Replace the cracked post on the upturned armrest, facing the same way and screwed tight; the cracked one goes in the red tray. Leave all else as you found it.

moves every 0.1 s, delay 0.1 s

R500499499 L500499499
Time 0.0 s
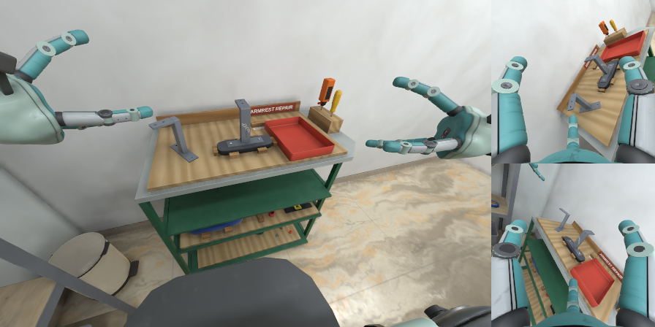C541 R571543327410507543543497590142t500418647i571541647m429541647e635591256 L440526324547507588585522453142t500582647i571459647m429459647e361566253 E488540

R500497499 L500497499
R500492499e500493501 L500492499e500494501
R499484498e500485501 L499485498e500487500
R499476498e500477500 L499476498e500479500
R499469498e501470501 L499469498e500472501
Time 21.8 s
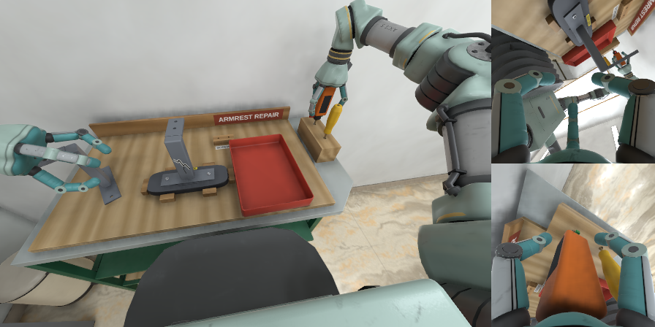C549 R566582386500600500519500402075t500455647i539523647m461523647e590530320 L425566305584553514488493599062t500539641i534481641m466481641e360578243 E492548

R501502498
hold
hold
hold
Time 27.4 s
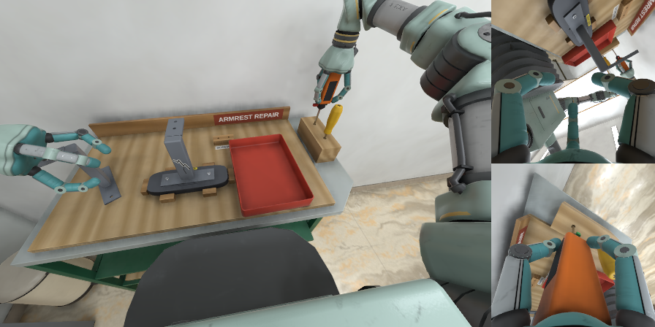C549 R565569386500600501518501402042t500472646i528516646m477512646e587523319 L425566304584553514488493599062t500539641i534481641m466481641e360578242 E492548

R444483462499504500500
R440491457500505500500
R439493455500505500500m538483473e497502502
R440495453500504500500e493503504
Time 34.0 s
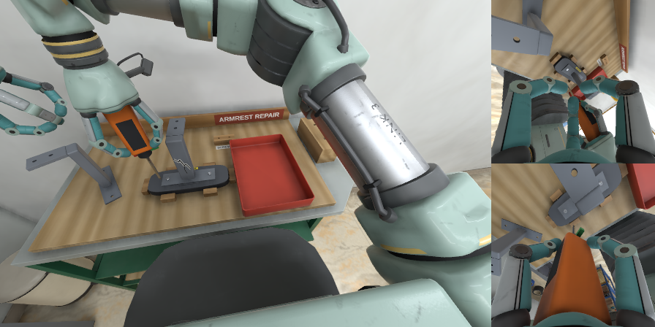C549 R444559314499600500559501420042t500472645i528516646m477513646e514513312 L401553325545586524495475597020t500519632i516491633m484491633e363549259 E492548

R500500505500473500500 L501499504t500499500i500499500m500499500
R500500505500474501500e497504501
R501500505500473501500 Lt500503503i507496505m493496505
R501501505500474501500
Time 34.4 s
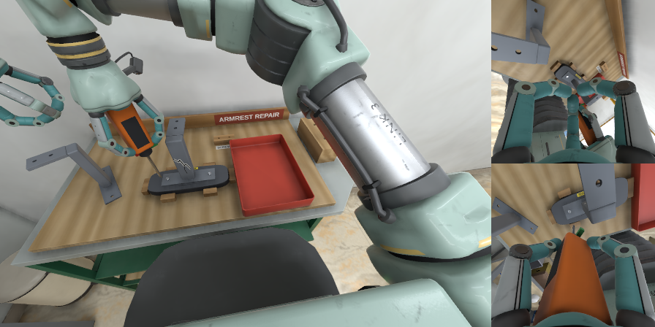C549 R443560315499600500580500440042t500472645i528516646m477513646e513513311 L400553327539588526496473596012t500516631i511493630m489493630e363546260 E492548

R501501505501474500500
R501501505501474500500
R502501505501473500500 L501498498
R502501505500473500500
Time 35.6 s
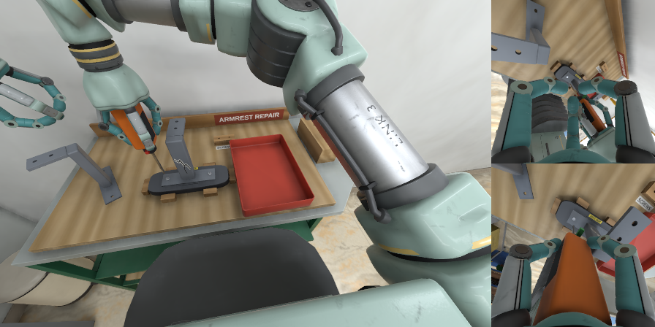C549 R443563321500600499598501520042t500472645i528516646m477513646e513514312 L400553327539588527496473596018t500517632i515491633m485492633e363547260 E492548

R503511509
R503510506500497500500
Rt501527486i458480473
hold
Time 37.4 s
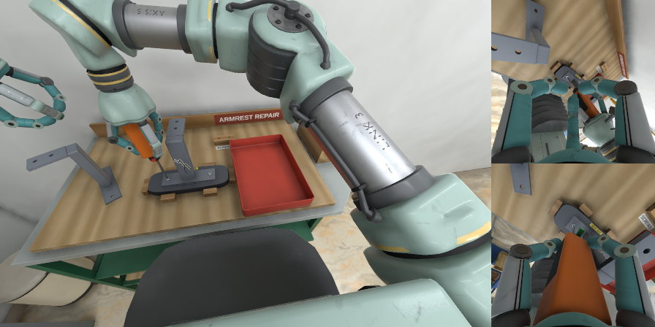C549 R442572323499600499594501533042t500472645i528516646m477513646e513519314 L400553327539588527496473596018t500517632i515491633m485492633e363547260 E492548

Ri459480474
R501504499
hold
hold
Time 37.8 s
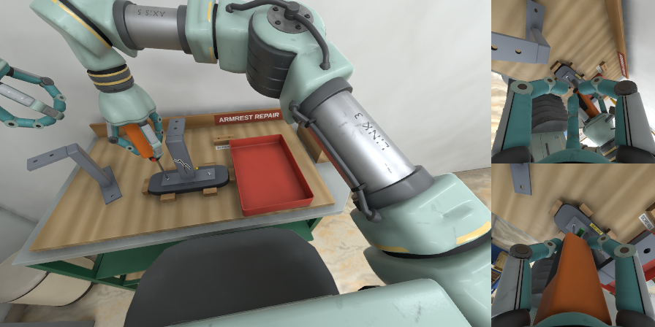C549 R442572323499600500594501533042t500472645i528516646m477513646e512519314 L399553328539588527496473596018t500517632i515491633m485492633e363547261 E492548

hold
hold
hold
hold
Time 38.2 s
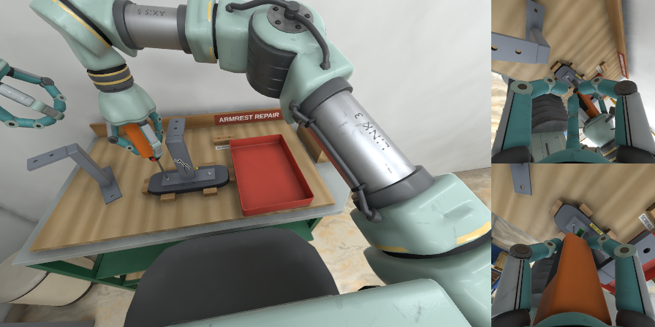C549 R442571323499600500594501533042t500472645i528516646m477513646e512519314 L399553328539588527496473596018t500517632i515491633m485492633e363547261 E492548

hold
hold
hold
hold
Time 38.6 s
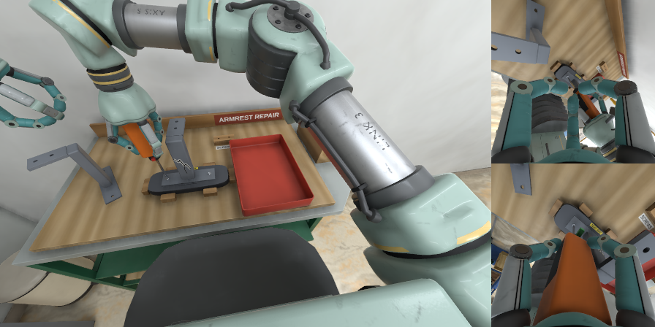C549 R442571324499600500594501533042t500472645i528516646m477513646e512519314 L399553328539588527496473596018t500517632i515491633m485492633e363547261 E492548

hold
hold
hold
hold
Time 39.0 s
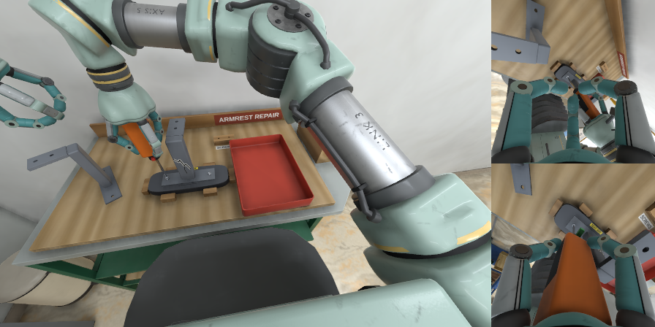C549 R442571324499600500594501533042t500472645i528516646m477513646e512519314 L399553328539588527496473596018t500517632i515491633m485492633e363547261 E492548

hold
hold
Rt500529484i462478475m536479473
hold
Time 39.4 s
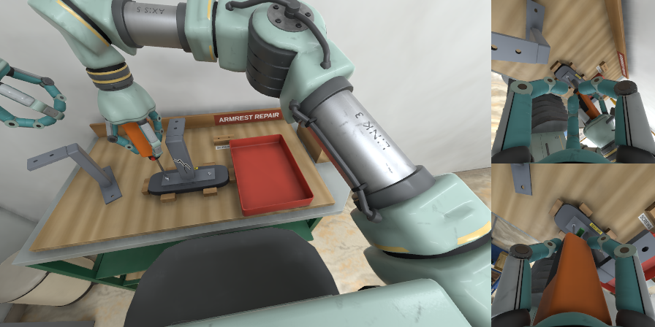C549 R442571324499600500594501533042t500472645i528516646m477513646e512519314 L399553328539588527496473596018t500517632i515491633m485492633e363547261 E492548

R501507499
R501507499
R501507499
hold
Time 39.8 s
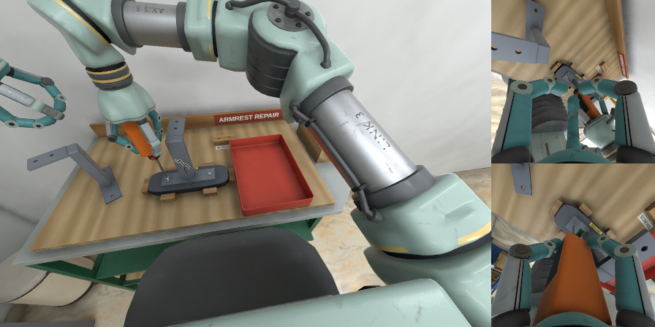C549 R442571324499600500594501533041t500472645i528516646m477512646e512518314 L399553328539588527496473596018t500517632i515491633m485492633e363547261 E492548

hold
R501507499
hold
hold
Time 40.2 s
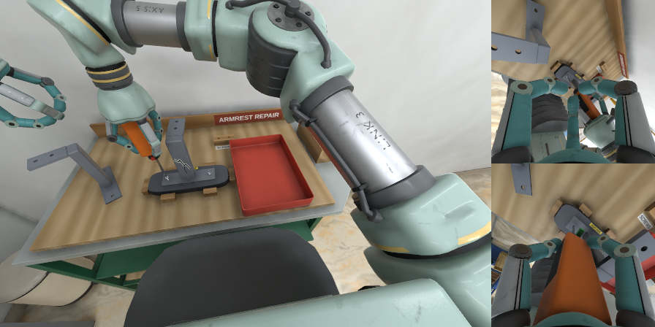C549 R442571324499600500594501533042t500472645i528516646m477512646e512518314 L399553328539588527496473596018t500517632i515491633m485492633e363547261 E492548

hold
hold
hold
R501506499
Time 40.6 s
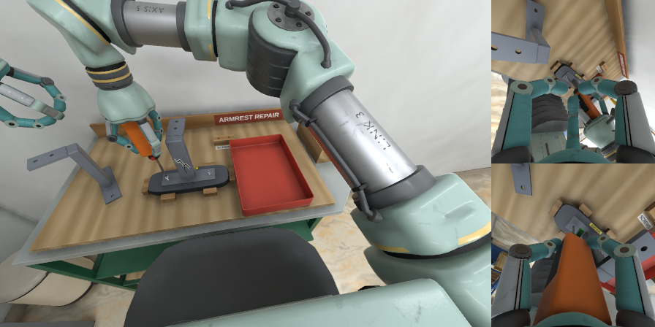C549 R442571324499600500594501533042t500472645i528516646m477512646e512518314 L399553328539588527496473596018t500517632i515491633m485492633e363547261 E492548

hold
hold
hold
hold
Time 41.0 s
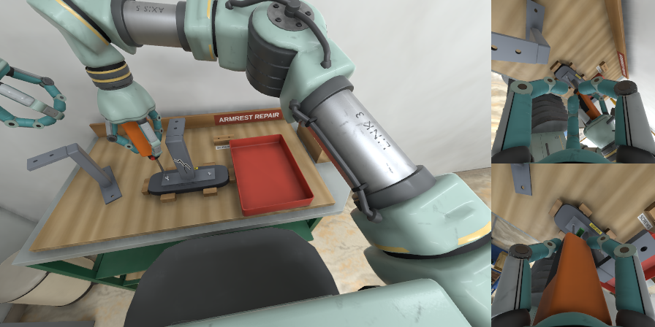C549 R442571324499600500594501533042t500472645i528516646m477512646e512518314 L399553328539588527496473596018t500517632i515491633m485492633e363547261 E492548

hold
hold
hold
hold
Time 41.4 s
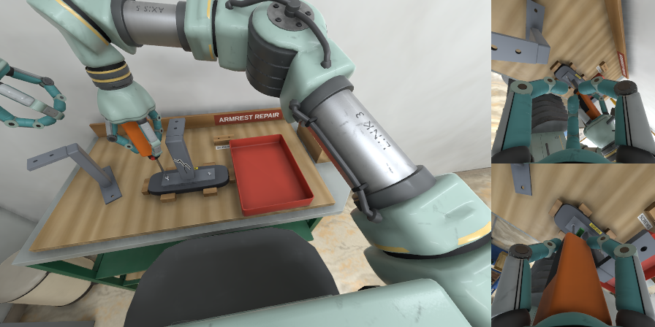C549 R442571324499600500594501533042t500472645i528516646m477512646e512518314 L399553328539588527496473596018t500517632i515491633m485492633e363547261 E492548

R501505499
R501500499
R501493498
R502485497500502500500
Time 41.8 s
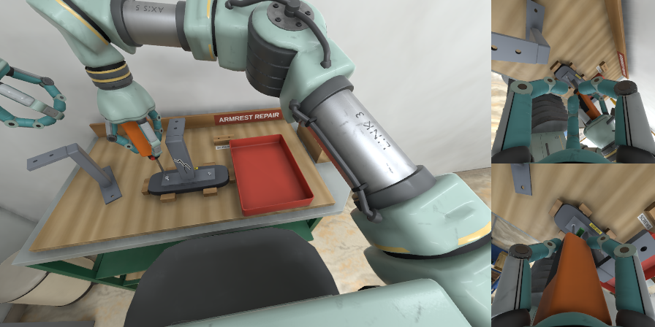C549 R442570324499600500594501533042t500472645i528516646m477512646e512518314 L399553328539588527496473596018t500517632i515491633m485492633e363547261 E492548

R503476495500505500500
R506470489500512500500
R510468482500518500500e505486495
R515470477500523500500
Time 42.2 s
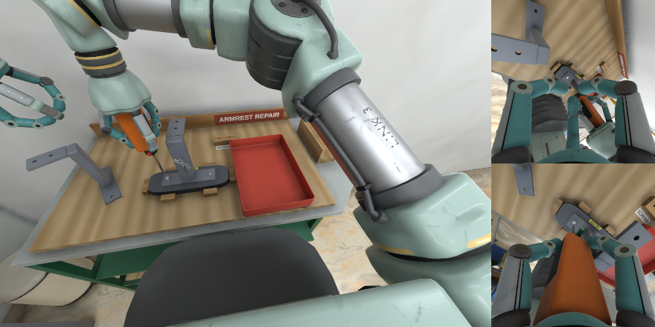C549 R443564322499600499596501527042t500472645i528516646m477512646e513515312 L400553327539588526496473596018t500517632i515491633m485492633e363547260 E492548

R521471475500525501500
R527474478500526501500
R533477481500526500500
R538480487500526500500
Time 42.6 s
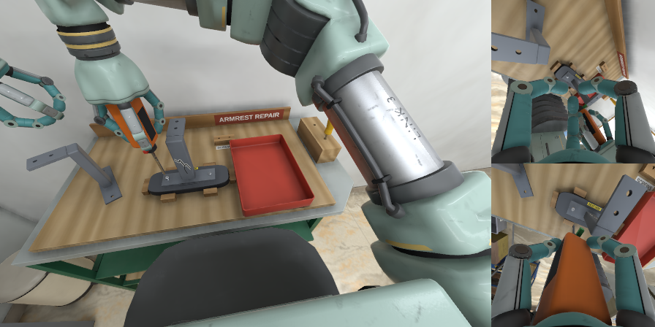C549 R449556315498600500600502501042t500472645i528516646m477512646e518510312 L400553327539588527496473596018t500517632i515491633m485492633e363547260 E492548

R541484493500526500500
R543490500500526500500
R542494507500526500500
R541500514500526500500
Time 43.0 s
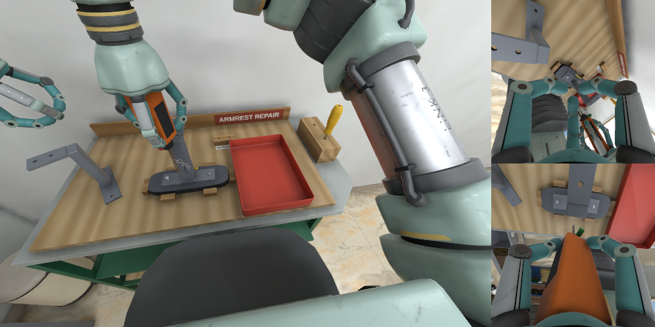C549 R461552313498600501596502473042t500472645i528516646m477512646e529507315 L399553328539588527496473596018t500517632i515491633m485492633e363547260 E492548

R537505519500526500500
R532511523500526500500
R525515525500526500500
R516521525500526500500
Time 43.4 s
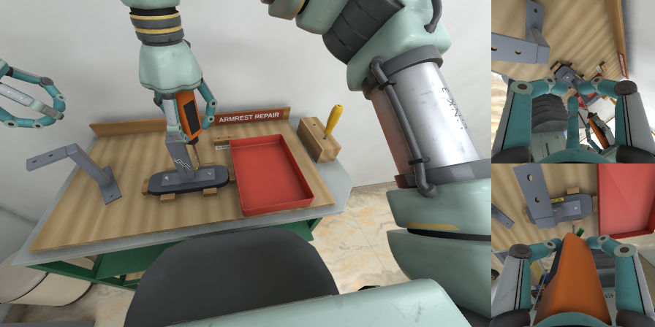C549 R471554319498600501585502447042t500472645i528516646m477512646e540509319 L399553327539588527496473596018t500517632i515491633m485492633e363547260 E492548

R507524522500525500500
R500526517500524500500e497525511
R495525512500522500500
R494520506500517500500
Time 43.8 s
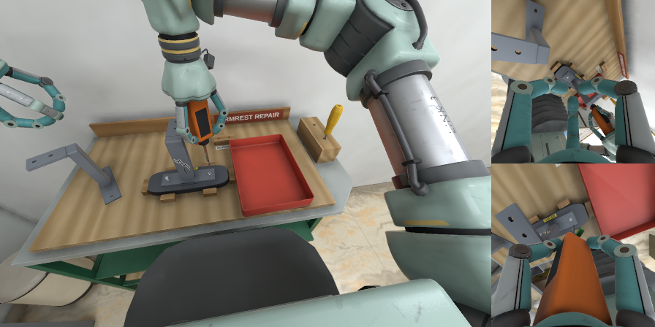C549 R474562326499600501568502426042t500472645i528516646m477512646e544515322 L399553327539588527496473596018t500517632i515491633m485492633e363547260 E492548

R496514502500513500500
R499507500
hold
R501500499
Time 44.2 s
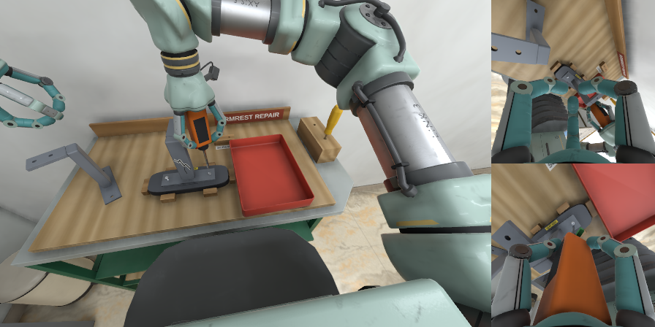C549 R472567328499600501557501418042t500472645i528516646m477512646e542520324 L399553327539588527496473596018t500517632i515491633m485492633e363547260 E492548

hold
hold
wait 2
R500501499
R500505499
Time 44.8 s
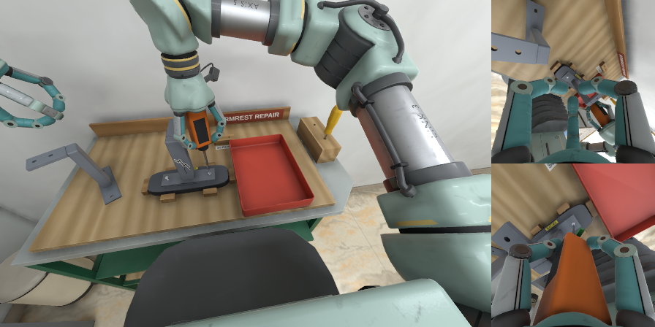C549 R472567328499600501557501418042t500472645i528516646m477512646e542521324 L399553327539588527496473596018t500517632i515491633m485492633e363547260 E492548

R500508499
R500508499
R501506499
R501505499
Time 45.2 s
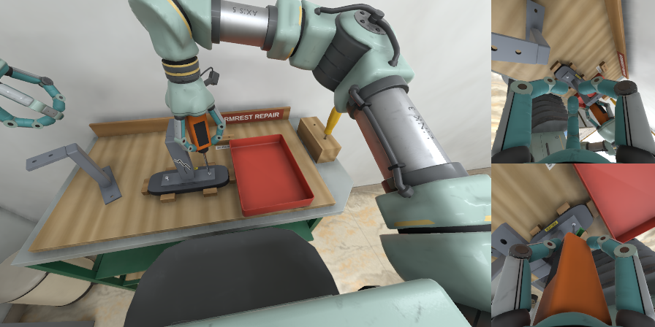C549 R472570328499600501557501418042t500472645i528516646m477512646e542522325 L399553327539588527496473596018t500517632i515491633m485492633e363547260 E492548

R501504499
R501504499
R501503499
R501504499
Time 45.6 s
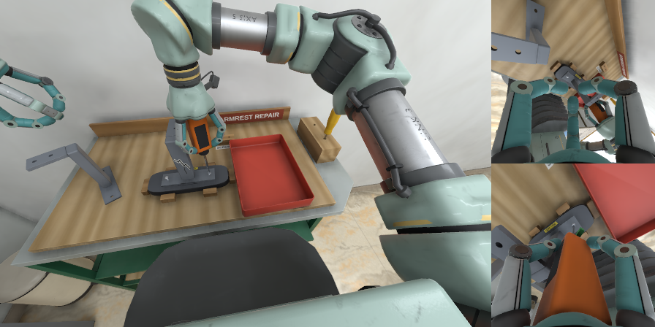C549 R471572328499600501557501418042t500472645i528516646m477512646e542523325 L399553327539588527496473596018t500517632i515491633m485492633e363547260 E492548

hold
hold
hold
hold
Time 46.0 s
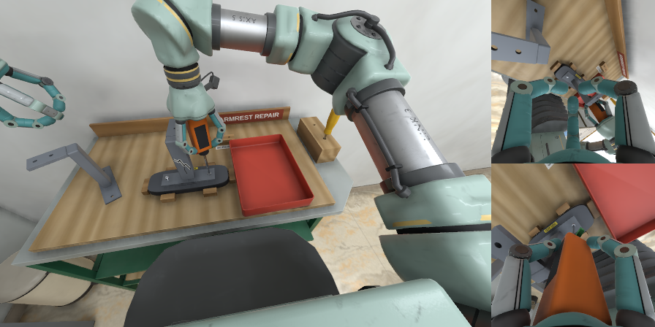C549 R471572328499600501556502417042t500472645i528516646m477512646e542524326 L399553328539588527496473596018t500517632i515491633m485492633e363547260 E492548

hold
R501504499
hold
hold
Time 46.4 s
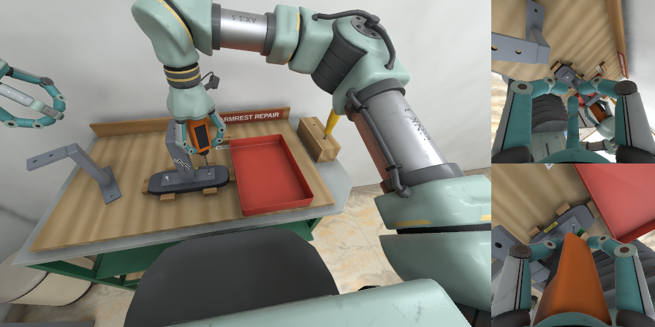C549 R471572328499600501556502417042t500472645i528516646m477512646e542524326 L399553328539588527496473596018t500517632i515491633m485492633e363547260 E492548

hold
hold
hold
hold
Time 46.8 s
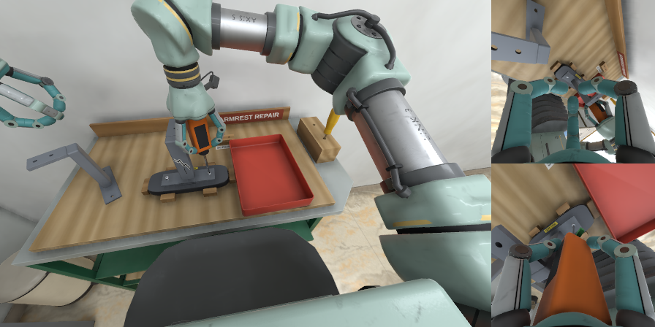C549 R471572328499600501556502417042t500472645i528516646m477512646e541523326 L399553328539588527496473596018t500517632i515491633m485492633e363547261 E492548

hold
hold
hold
hold
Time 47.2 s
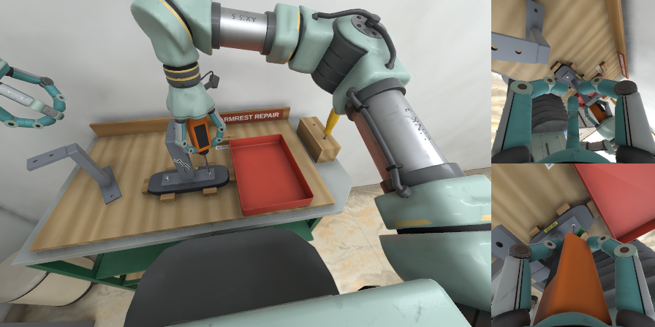C549 R471571328499600501556502417042t500472645i528516646m477512646e541523326 L399553328539588527496473596018t500517632i515491633m485492633e363547261 E492548

hold
hold
hold
hold
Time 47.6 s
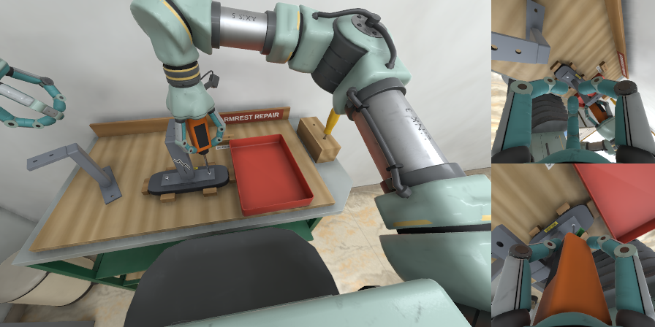C549 R471571328499600502556502417042t500472645i528516646m477512646e541523326 L399553328539588527496473596018t500517632i515491633m485492633e363547261 E492548

hold
R501507500
hold
R501507500
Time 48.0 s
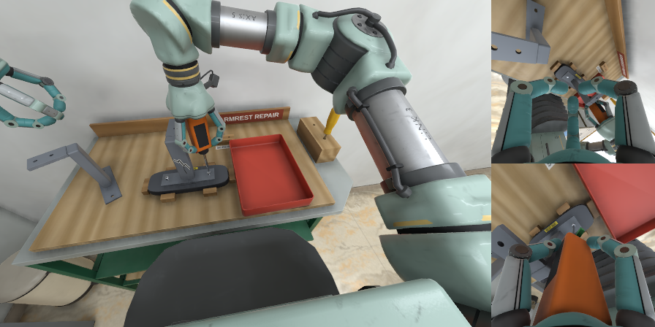C549 R471571328499600502556502417042t500472645i528516646m477512646e541523326 L399553328539588527496473596018t500517632i515491633m485492633e363547261 E492548

hold
hold
hold
R501507499
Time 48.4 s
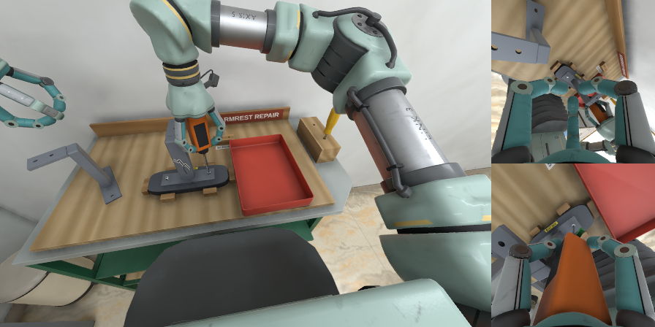C549 R471571329499600502556502417042t500472645i528516646m477512646e541523326 L399553328539588527496473596018t500517632i515491633m485492633e363547261 E492548

hold
hold
hold
hold
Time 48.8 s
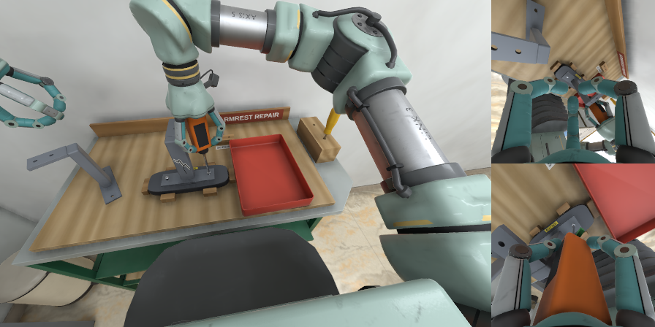C549 R471571329499600502556502417042t500472645i528516646m477512646e541523326 L399553328539588527496473596018t500517632i515491633m485492633e363547261 E492548

hold
hold
R502506500
hold
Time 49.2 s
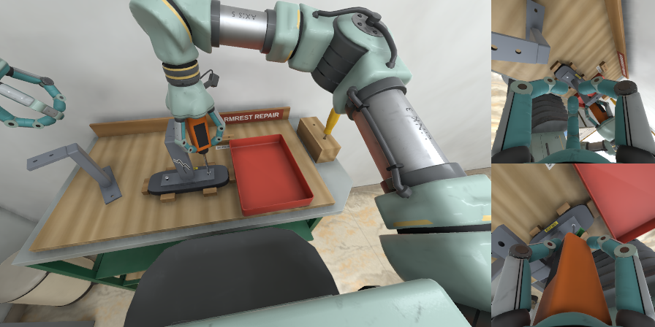C549 R471571328499600502556502417042t500472645i528516646m477512646e541523326 L399553328539588527496473596018t500517632i515491633m485492633e363547261 E492548

hold
R501506499
R501506499
hold
